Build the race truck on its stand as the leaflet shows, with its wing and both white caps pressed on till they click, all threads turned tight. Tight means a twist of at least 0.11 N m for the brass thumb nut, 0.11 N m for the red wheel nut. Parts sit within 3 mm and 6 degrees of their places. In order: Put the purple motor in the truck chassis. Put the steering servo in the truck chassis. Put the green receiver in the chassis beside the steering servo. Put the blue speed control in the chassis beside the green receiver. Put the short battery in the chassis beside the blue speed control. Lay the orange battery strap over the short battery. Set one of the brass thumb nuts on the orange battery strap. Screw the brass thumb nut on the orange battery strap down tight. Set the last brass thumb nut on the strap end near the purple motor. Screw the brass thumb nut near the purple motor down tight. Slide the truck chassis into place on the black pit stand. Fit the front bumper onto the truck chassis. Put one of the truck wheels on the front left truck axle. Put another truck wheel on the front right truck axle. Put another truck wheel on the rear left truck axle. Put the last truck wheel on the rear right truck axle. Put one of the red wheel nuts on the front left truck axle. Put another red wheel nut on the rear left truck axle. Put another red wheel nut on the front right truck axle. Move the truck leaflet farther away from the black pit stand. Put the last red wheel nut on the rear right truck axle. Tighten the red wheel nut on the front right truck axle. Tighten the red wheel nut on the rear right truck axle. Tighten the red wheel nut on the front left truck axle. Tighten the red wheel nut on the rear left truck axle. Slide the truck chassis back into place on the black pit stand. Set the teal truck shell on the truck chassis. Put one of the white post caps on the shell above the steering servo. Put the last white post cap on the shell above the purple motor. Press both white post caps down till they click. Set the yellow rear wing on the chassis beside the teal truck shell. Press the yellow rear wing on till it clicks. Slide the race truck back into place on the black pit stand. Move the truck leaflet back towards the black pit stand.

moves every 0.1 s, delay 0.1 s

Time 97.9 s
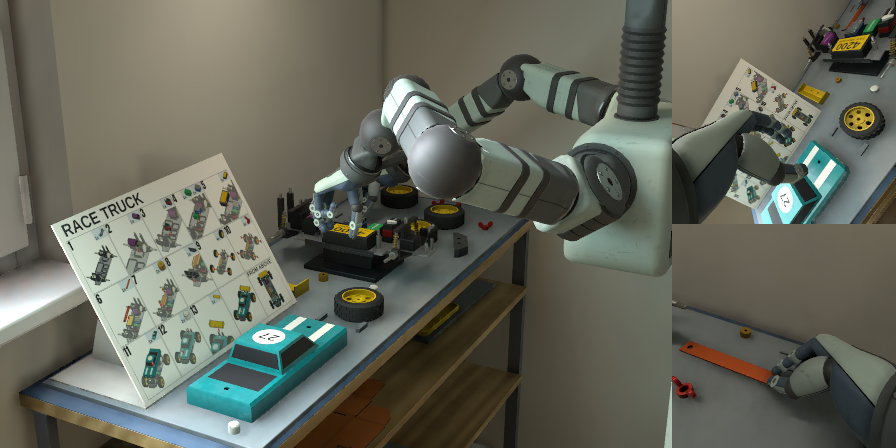C520 R509682772465586463427499569000t512529604i515544606m505538554r492536548e591599739 L500636629500600499577500436041t512487604i520434605m505434605r491467555e534585549

R501506499
hold
Rt501511497i500490496
Rt501512496i501488495m500500499r500501499
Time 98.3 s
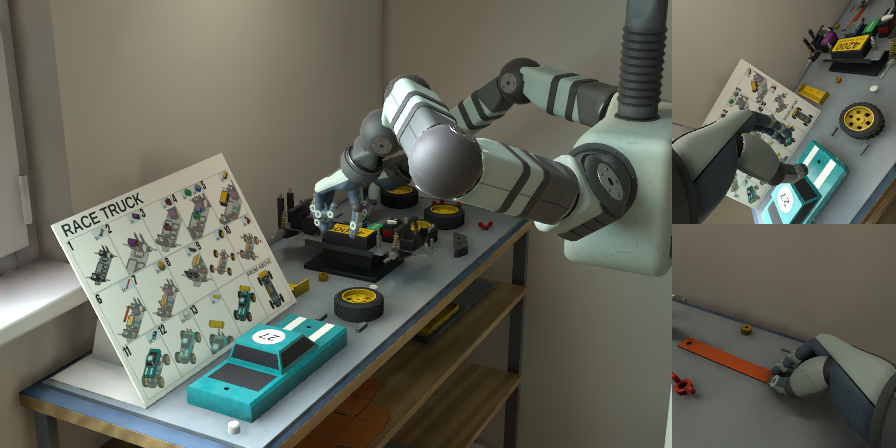C520 R509683772464586463427499569000t513529604i515544606m505538554r492536548e590601740 L500636629500600499577500436041t512487604i520434605m505434605r491467555e534585549

Rt501513496
R502502499t501507497i501494497m500500502r500500501
R502501498t500497500i499507500m500499506r500499504
R503501498t500489500i498515500r500497506
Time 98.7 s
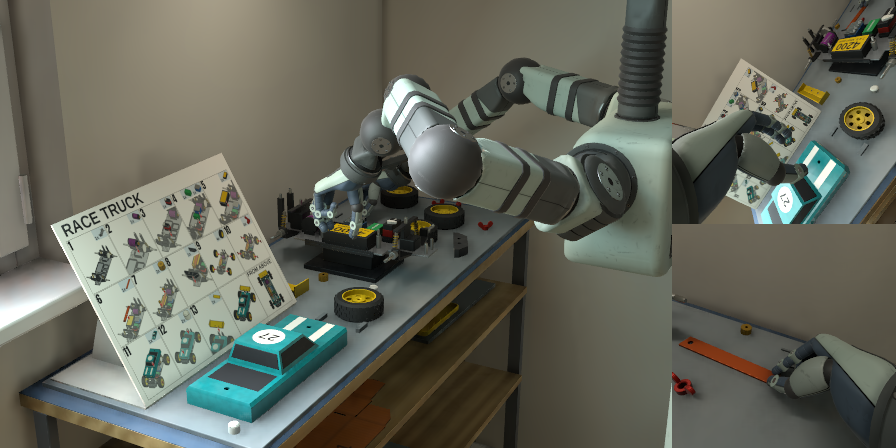C520 R509683772464586463427499569000t513530604i515545606m505537554r492536548e590601740 L500636629500600499577500436041t512487604i520434605m505434605r491467555e534585549

Rt500487501i498516500m500500505r500498506
R503498500t499487500m500500502r500499504
R504493502m500500502
R507486505t499497500i500501500m500500502r500500501
